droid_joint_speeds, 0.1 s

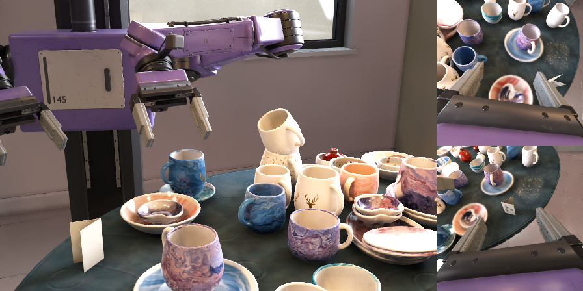R joints 138 32 46 116 51 20 71, 560 -8 169, 63 57 -53, 67 -74 -1, 94. L joints 119 56 74 125 27 106 57, 541 232 180, 69 28 -67, 37 -93 0, 94. Torso joints 546. Camera 1350 237 414, -95 8 -30, 8 100 0

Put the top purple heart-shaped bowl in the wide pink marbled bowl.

done
